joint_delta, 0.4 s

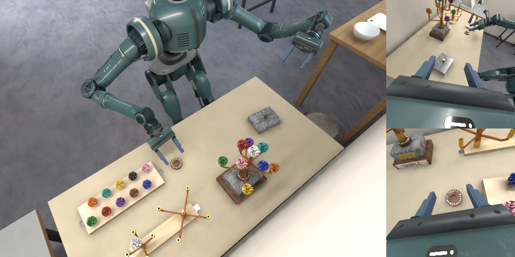R joints -25 60 14 122 -142 45 27, 455 -402 69, 79 3 -61, 4 -100 1, 74. L joints 53 33 -10 82 -83 99 -48, 537 209 270, 14 -86 -49, -99 -16 1, 70. Torso joints 377. Base. Camera 834 -591 945, -42 33 -85, 65 76 -3

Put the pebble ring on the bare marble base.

R507492484491489492497500 L500499500501498499501500 B500500500
